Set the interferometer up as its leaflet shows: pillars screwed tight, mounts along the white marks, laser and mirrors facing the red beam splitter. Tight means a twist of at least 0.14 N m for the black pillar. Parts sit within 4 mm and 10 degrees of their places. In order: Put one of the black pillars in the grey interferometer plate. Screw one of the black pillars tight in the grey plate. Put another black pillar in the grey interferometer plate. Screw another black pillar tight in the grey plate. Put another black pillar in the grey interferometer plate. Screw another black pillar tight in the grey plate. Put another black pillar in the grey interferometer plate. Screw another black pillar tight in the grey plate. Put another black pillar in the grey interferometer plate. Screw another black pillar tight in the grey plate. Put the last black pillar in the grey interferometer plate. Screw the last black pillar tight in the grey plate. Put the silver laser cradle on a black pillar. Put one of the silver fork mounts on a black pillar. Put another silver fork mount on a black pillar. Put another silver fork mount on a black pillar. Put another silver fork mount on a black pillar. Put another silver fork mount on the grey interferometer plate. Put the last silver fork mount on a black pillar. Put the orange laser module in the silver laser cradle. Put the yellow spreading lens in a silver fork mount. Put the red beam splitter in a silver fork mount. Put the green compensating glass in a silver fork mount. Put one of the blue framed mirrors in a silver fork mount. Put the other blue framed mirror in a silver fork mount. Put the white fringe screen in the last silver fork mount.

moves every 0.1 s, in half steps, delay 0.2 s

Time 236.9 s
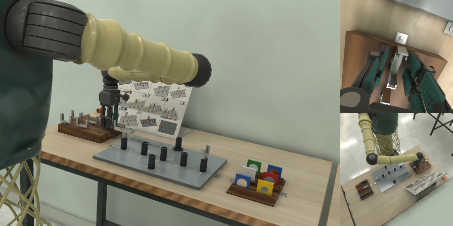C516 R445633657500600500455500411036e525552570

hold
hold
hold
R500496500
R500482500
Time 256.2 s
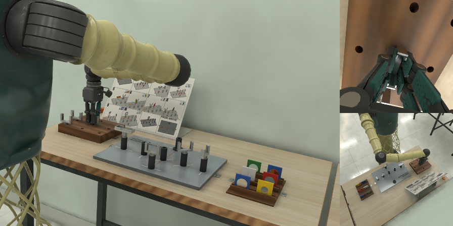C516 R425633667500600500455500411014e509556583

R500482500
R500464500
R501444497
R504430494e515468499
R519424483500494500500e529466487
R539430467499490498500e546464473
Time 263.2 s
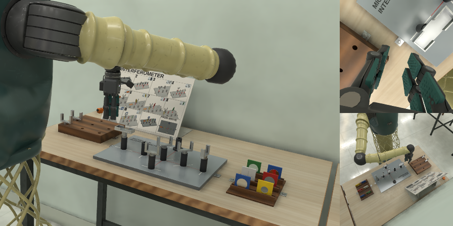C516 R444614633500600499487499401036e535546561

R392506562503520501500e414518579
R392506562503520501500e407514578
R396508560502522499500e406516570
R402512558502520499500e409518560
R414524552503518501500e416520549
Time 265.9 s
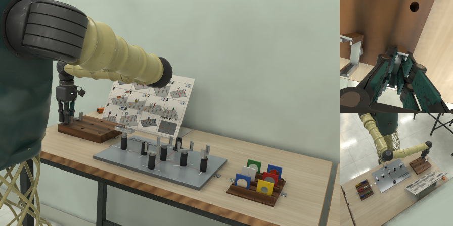C516 R397633662500600500455500411014e493560591

R499490498
R499474498
R502458499
R504448499
R523448494
R552456486e546480480
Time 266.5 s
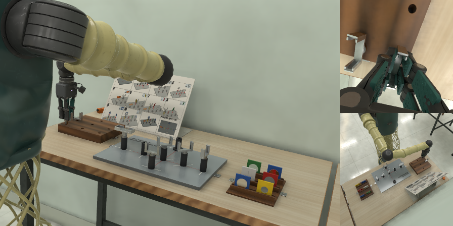C516 R397628662500600500455500411014e494557592

R579470478e566488464
R598482472e579486453
R608488470e586488442
R614492468e585488436
R616496467e582488433
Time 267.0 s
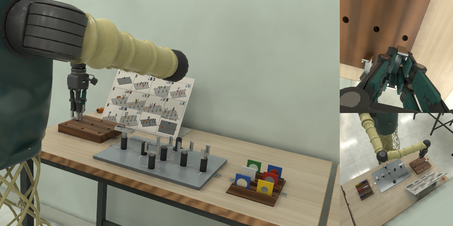C516 R414618657500600501455500411014e509552584

R618496467e577488430
R618494469e574486427
R616494469e569488425
R616494467e566486422
R616494467e562484418
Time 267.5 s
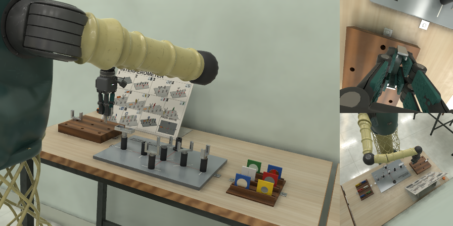C516 R449616647500600501455500411014e535548560

R616494467e555484421
R616496467e550484421
R616494469e546486420
R616494469e540486422
R616494467e536484423
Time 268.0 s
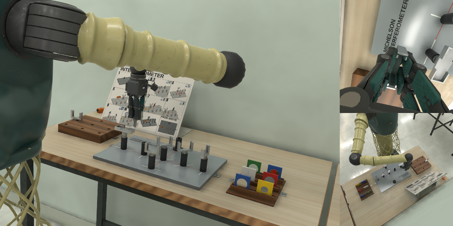C516 R478615638500600500455500411014e548544541

R616494467e533484425
R604494471e526484436
R589494477e519488446
R570496482
R548498487
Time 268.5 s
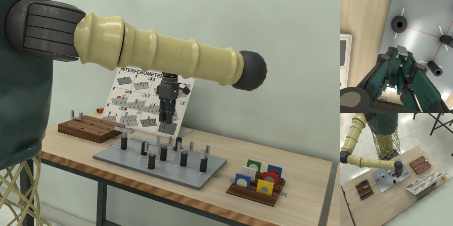C516 R512613628500600500455500411014e558540517

R527498493
R511498496
hold
hold
hold
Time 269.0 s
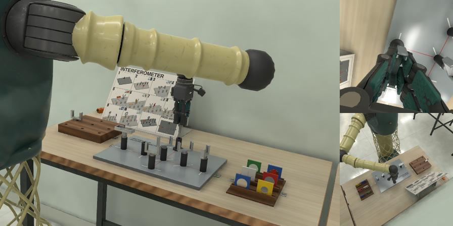C516 R522613625500600500455500411014e560539513

hold
hold
R496498501
hold
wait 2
R499512498
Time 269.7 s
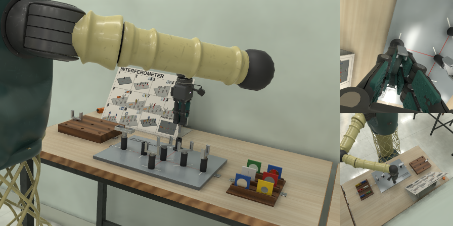C516 R522613626500600500455500411014e560539513

R499524498
R497526499
R498520501
R500516500
R500516500
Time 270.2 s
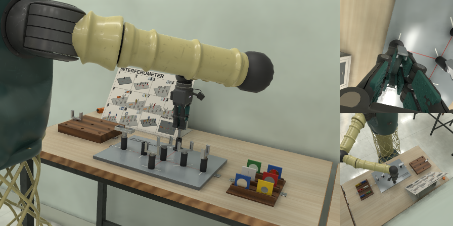C516 R522618625500600500455500411014e559540513

R497522499e497518499
R497526499
R497528499
R498524501
R498514501
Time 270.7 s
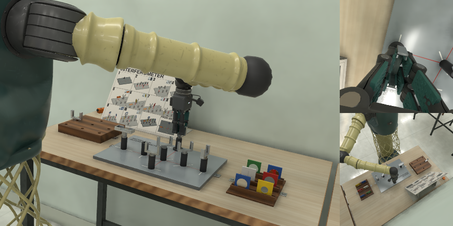C516 R522624625500600500455500411014e559543513

hold
hold
R499504498500500500515
R499504498500500500512
R498502501
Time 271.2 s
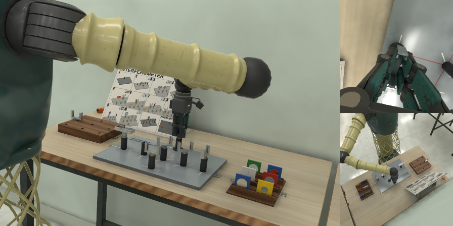C516 R522626625500600500455500411017e559545514

hold
R500488500
R500472500
R498456501
R496444501
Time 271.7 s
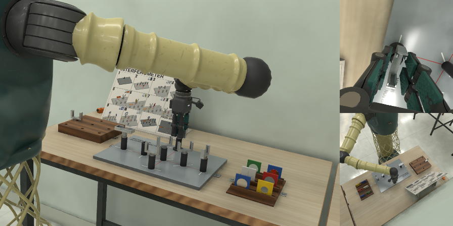C516 R522624625500600500455500411026e559543514

R477444508e500484511
R448456521e491492535
R421474534499500498510e483496559
R403490543e474506575
R391500547498500501500e466512584
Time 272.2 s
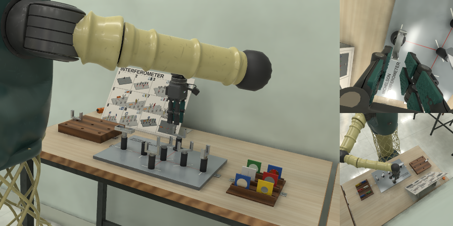C516 R512612630501600500455501411027e558539520

R386504549e459516589
R386506549e457512588
R384506550e452514587
R384504550e446516587
R386506549e443514584
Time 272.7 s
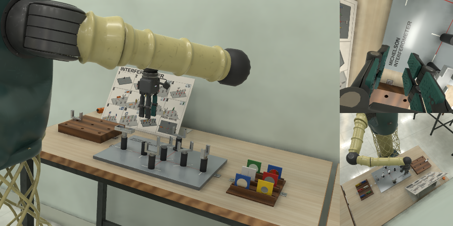C516 R484613642501600499455500411036e549542539

R386506549e436514584
R386506549e433512581
R385504547e427510581
R385504547e425510575
R386506549e418512574
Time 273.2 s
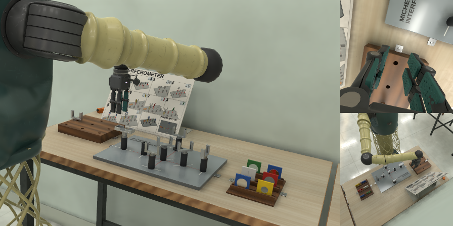C516 R453614656500600499455499411036e532546564

R386506549e413510571
R386506549e411510566
R391510547e411510559
R403518543e416512549
R417528536e424520538
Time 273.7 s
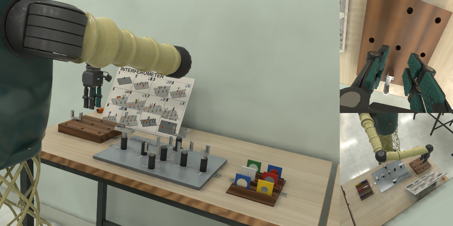C516 R418617671500600499455499411036e503549588

R441542525e441524525
R472558512
R495558504503500501500
R502548499
R504532499
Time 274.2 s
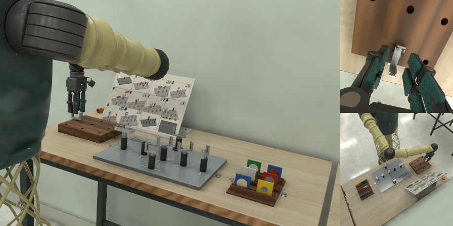C516 R405629677500600499455499411036e489556594

R502514499
hold
hold
hold
hold
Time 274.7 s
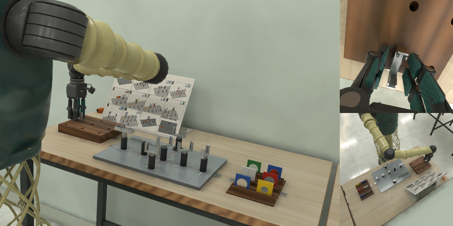C516 R405633677500600500455500411036e489557594

hold
R502500499
hold
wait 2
R497500499500500500487
R497500499500500500464
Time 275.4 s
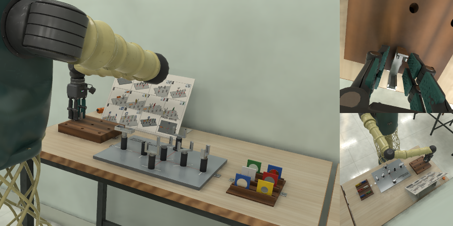C516 R405633677500600500455500411036e490557594

hold
hold
hold
R500496500
R500480500
R500460500
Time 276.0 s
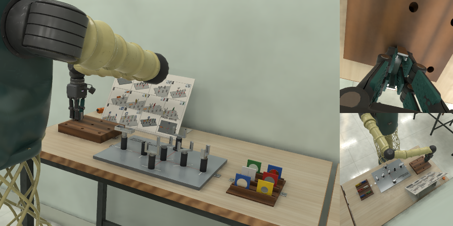C516 R405633677500600500455500411014e490558594

R500438500e510474503
R501422497e510466505
R507414491500504500500e520458502
R516410486500508500500e528456496
R532414472500518500500e545464484
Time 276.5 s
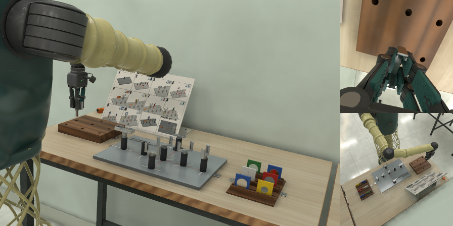C516 R406618677500600500454500411014e492552594

R550422457497526499500
R570448439498536501500
R585472429498546501500
R595490420498552501500e594506429
R596498417498552501500e591514421
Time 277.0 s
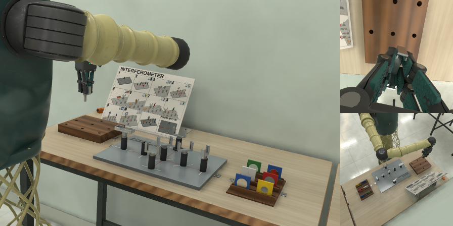C516 R421598663500600501430501428014e512542584

R596502417498552501500e590514413
R598502417497552499500e585508410
R598502417497552499500e581506405
R596502417498552501500e576506399
R596502417498554501500e571506394
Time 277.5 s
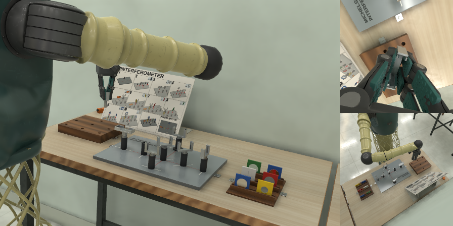C516 R445598642500600501406501465014e532544565

R598502417498554501500e565504390
R596502417498552501500e561500385
R594504418498552501500e554496383
R586516425497548499500e544498391
R577530435497542499500e534506399
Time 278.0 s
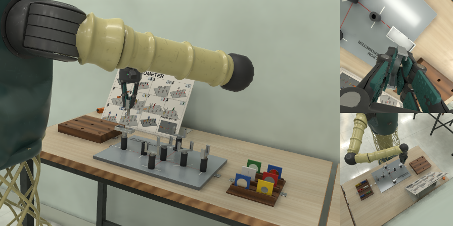C516 R474598617500600501402499520014e554545528

R558546450498532501500e519518421
R539556465498522501500
R521554482499512498500
R507540495
R500520500
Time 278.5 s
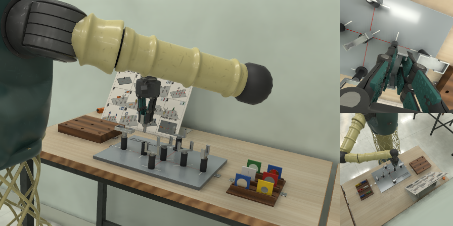C516 R488610605500600500411500545014e559548509

R498506501
hold
hold
R500512500
R498524501
R498524501
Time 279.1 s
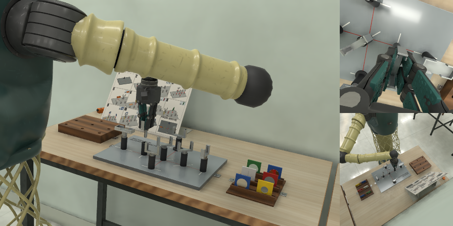C516 R488613605500600500411500545014e559549509

R500518500
R499516498
R497516499e497516497
R498522501
R500528500
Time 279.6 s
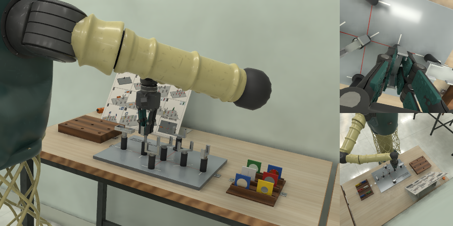C516 R488619605500600500411500545014e558551508

R500528500
R499526498
R497514499
hold
R500504500
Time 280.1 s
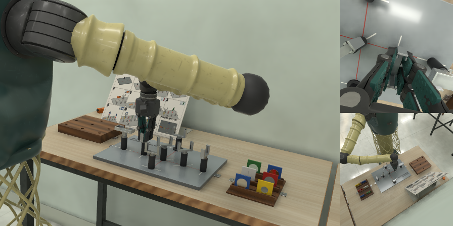C516 R488626605500600500411500545014e558555508

hold
R500504500500500500514
R500504500499500498512
R498502501
hold
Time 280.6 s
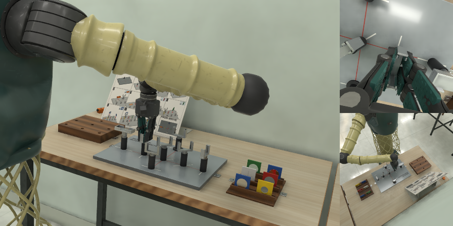C516 R488627604500600500411500545026e558555508

R497496499
R499484498
R500470500
R499456503
R498446501e504482501
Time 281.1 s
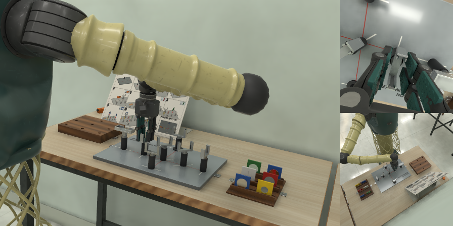C516 R488624604501600500411501545026e558554509

R500452500
R500468500
R500484500
hold
hold
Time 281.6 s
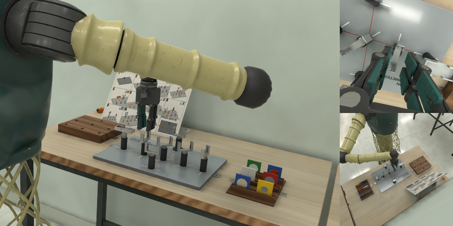C516 R488613604501600500411501545026e559549509

R498498501
B500500506
B500500518
B500500530
R497502503 B500500541
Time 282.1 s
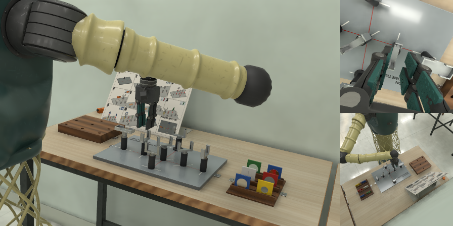C516 R485613607501600500410501543026e558549513

R497500503 B500500552
B500500561
B500500567
R496500501 B500500572
B500500575
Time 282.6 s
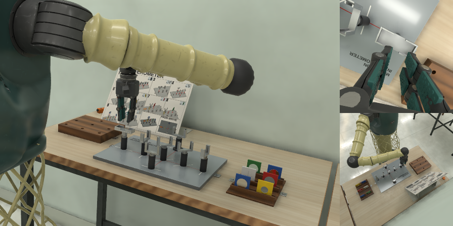C516 R463613625501600500403501526026e553549541

B500500576
B500500574
B500500570
B500500565
B500500557
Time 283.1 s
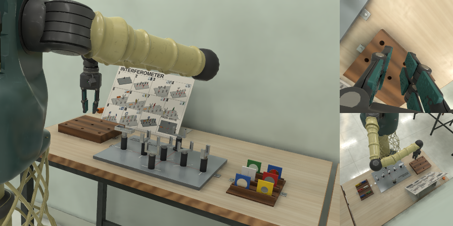C516 R419613644501600500400501495026e528549596

B500500547
B500500537
R502500499 B500500526
R504500499 B500500513
hold
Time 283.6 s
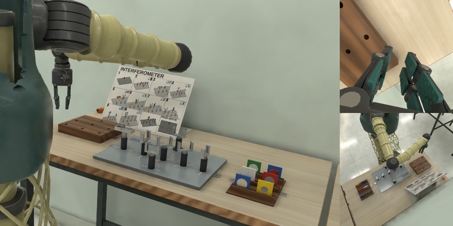C516 R393613649501600500402501479026e509549620

hold
hold
hold
hold
Re499484504
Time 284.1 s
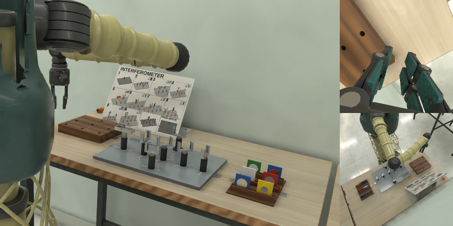C516 R393613649501600500402501478026e509549620

Re499466509
Re498454511
Re498446513
Re496448512
Re495450510
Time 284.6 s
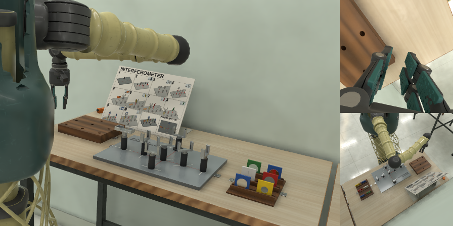C516 R393613649501600500402501478026e508543622

R500498500e491448512
Re489446512
Re489448510
Re487446511
hold
